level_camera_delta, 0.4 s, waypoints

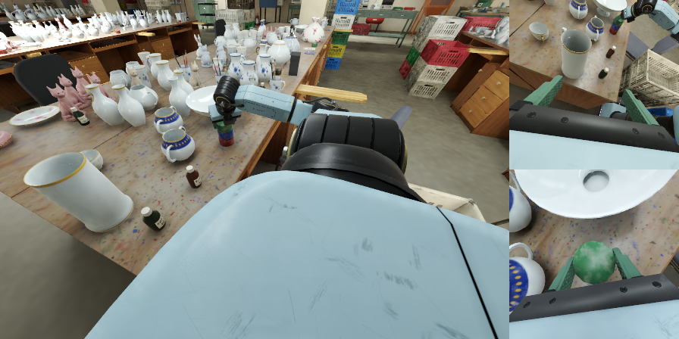R -129 385 630, -22 82 52, 92 -1 40, 67. L -437 170 53, 26 65 71, 96 -11 -25, 110. Camera 1265, 0 73 69, 100 0 0

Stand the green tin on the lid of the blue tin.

R501498499500500500513 L500500500
